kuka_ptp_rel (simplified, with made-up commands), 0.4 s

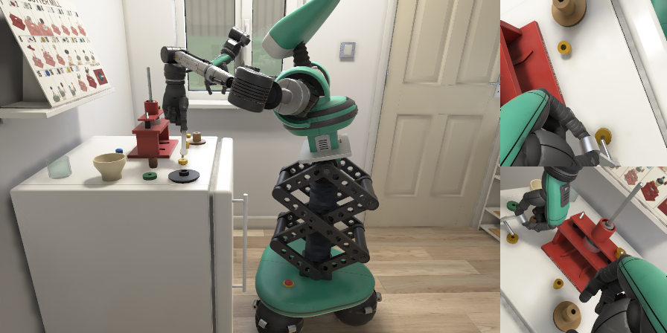R joints 103 13 -56 113 73 -96 59, 394 111 1052, -8 12 -99, 80 61 1, 21, tips 15 22 124, 15 72 125, 6 44 74, -10 40 66, -21 39 60. L joints -43 108 74 109 103 -102 -22, 429 348 964, -31 53 -79, -43 67 61, 2, tips 16 -35 124, 16 -59 125, 7 -45 62, -11 -43 56, -22 -42 51. Torso joints 150. Base. Camera 1 1309 1219, 20 -92 -35, -98 -22 2

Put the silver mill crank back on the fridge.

R: PTP_REL {A1 -0.07, A2 0.09, A3 0.03, A4 -0.01, A5 0.01, A6 0.05, A7 -0.10}
R: GRIP(20.5)
L: PTP_REL {A1 1.60, A2 -2.34, A3 0.89, A4 0.14, A5 1.31, A6 -0.34, A7 -1.40}
L: GRIP(0.0)
